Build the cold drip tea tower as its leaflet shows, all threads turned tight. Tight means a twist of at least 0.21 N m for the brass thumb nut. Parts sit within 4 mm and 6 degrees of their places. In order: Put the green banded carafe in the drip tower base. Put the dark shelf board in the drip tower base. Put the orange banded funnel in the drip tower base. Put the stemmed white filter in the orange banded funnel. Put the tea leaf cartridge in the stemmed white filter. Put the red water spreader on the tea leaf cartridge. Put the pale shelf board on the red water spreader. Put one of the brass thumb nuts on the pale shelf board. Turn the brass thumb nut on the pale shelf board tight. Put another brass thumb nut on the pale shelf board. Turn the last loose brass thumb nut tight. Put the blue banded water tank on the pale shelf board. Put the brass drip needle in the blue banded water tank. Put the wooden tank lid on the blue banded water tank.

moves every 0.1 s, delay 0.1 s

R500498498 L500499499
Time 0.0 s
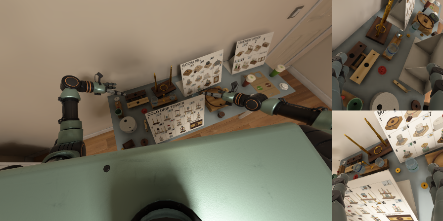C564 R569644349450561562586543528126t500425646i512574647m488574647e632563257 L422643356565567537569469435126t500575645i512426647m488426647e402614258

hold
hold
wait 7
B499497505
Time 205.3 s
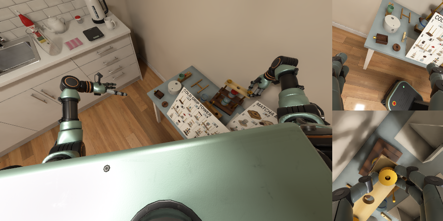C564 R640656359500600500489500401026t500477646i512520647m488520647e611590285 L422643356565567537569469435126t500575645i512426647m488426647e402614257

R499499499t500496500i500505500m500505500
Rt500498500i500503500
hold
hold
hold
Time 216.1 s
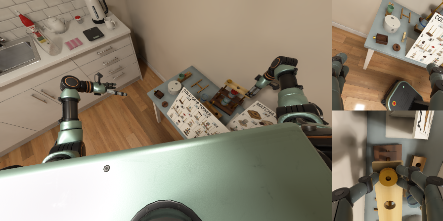C564 R640656359500600500440500420026t500479645i512521646m488521646e610590285 L422643356565567537569469435126t500575645i512426647m488426647e402614257

Ri500496500m500500501
R499499498t500504499i500499500m500499500
Rt500509498i500499499m500498499
Rt500512497i500497499m500494498
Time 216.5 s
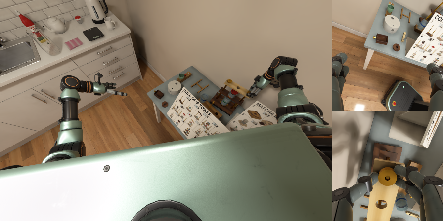C564 R640656359500600500451500413025t500477646i512519647m488519647e611590285 L422643356565567537569469435126t500575645i512426647m488426647e402614257

R499499499500504500500i500495498
R499498498501523500500m500493498
R499498498501545500500i500494498
R499499498500556500500
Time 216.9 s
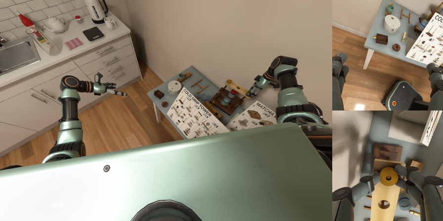C564 R640656359500600500441500419022t500480646i512519646m488519647e610590285 L422643356565567537569469435126t500575645i512426647m488426647e402614257

R499499498500559500500
R499499498500559500500
R500499498500559500500
R500499498500560500500
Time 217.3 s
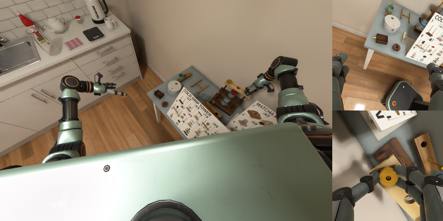C564 R640656359500600500401500487022t500480646i512519646m488519647e611590285 L422643356565567537569469435126t500575645i512426647m488426647e402614257

R499499498500559500500
R499499498500560500500
R500499498500559500500
R500499498500561500500
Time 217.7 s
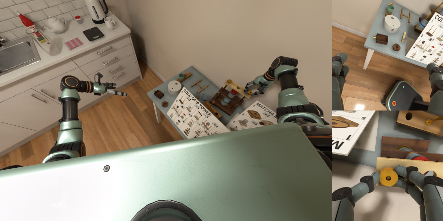C564 R640656359500600500424500565022t500480646i512519646m488519647e611590285 L422643356565567537569469435126t500575645i512426647m488426647e402614257

R500499498500560500500
R499499498500559500500
R500499498500560500500
R500499498500559500500
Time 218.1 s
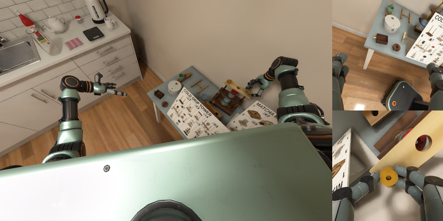C564 R640656359500600500499500600022t500480646i512519646m488519647e611590285 L422643356565567537569469435126t500575645i512426647m488426647e402614257

R500499498500560500500
R499499498500560500500
R499499498500559500500
R500499498500560500500
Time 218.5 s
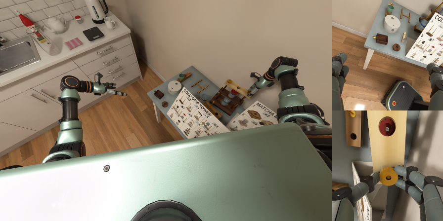C564 R640656359500600500573500568021t500480646i512519646m488518647e611590284 L422643356565567537569469435126t500575645i512426647m488426647e402614257

R500499498500560500500
R500499498500559500500
R500499498500561500500
R500499498500559500500
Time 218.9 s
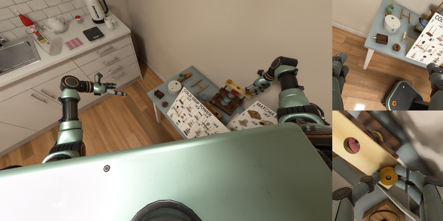C564 R639656359500600500600500490021t500480646i512519646m488518647e611590284 L422643356565567537569469435126t500575645i512426647m488426647e402614257

R500499498500559500500
R500499498500559500500
R500500498500561500500
R500500498500559500500
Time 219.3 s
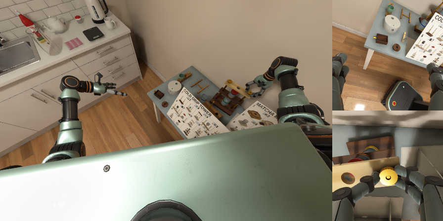C564 R639656359500600500559501420021t500480646i512519646m488518647e611590284 L422643355565567537569469435126t500575645i512426647m488426647e402614257

R500500498499556500500t500507498i500496499m500496499
R499500498499536500500t500502499i500499499m500499499
R499500498500516500500t500499500i500501500m500501500
Rt500498500i500502500m500502500
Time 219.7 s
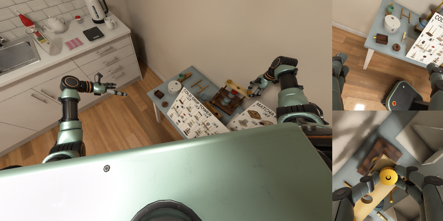C564 R640656359500600500492500400022t500480646i512519646m488519647e611590285 L422643356565567537569469435126t500575645i512426647m488426647e402614257

Rt500497500i500503500m500504500
Rt500496500i500505500m500505500
Rt500495500i500504500m500506500
Rt500495500m500506500
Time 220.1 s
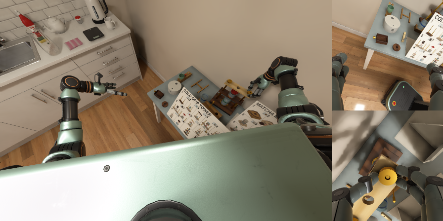C564 R640656359500600501489500401029t500477645i512523646m488522646e611590285 L422643356565567537569469435126t500575645i512426647m488426647e402614257

hold
Rt500497500m500504500
Rm500503501
Rt500499500
Rt500504499i500498500m500498500
Rt500508498i500495499m500495499
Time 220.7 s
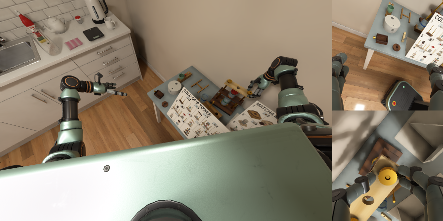C564 R640656359500600500489500401036t500472645i512524646m488527646e611590285 L422643356565567537569469435126t500575645i512426647m488426647e402614257

Rt500509498i500494499m500493499
R499499499500496499500t500498501i500502501m500499501
R499499498500477499500m500502501
R499499498500456500500t500495502m500504501
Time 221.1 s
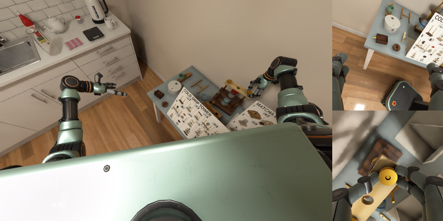C564 R639656359500600500501500400030t500476645i512522646m488522646e611590285 L422643356565567537569469435126t500575645i512426647m488426647e402614257

R500499497500444500500t500498501i500504501m500504501
R500499498500442500500t500499500
R500500498500442500500i500501500m500501500
R499500498500442500500m500499500
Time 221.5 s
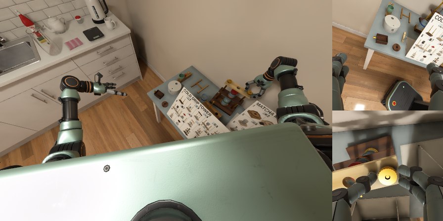C564 R639656359500600500573500432035t500474645i512526647m488526647e611590285 L422643356565567537569469435126t500575645i512426647m488426647e402614257

R499499498500442500500
R499499498500442500500
R499499499500442500500i500495499
R498499500500442500500i500491498
